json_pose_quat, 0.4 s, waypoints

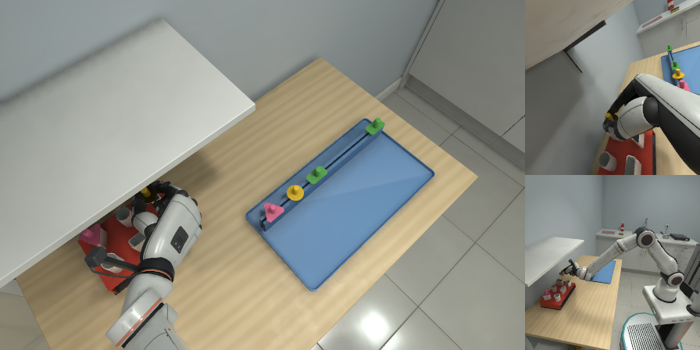R 839 -223 192, 86 -20 -46, -23 -97 -2, 2, tips 21 48 177, 23 79 179, 9 62 95, -14 59 84, -30 57 76. Base. Camera 464 -120 839, 26 -37 -89, -84 -55 -2
{"arm": {"position": [0.839, -0.223, 0.192], "rotation": [0.052, 0.849, -0.105, 0.516], "gripper": 0.002, "thumb": [0.021, 0.048, 0.177], "index": [0.023, 0.079, 0.179], "middle": [0.009, 0.062, 0.095], "ring": [-0.014, 0.059, 0.084], "little": [-0.030, 0.057, 0.076]}, "base": [0.000, 0.000, 0.000]}

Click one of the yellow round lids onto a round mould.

{"arm": {"position": [0.878, -0.166, 0.184], "rotation": [0.026, 0.843, -0.064, 0.533], "gripper": 0.000, "thumb": [0.022, 0.054, 0.176], "index": [0.024, 0.073, 0.177], "middle": [0.009, 0.063, 0.093], "ring": [-0.014, 0.060, 0.083], "little": [-0.030, 0.058, 0.075]}}
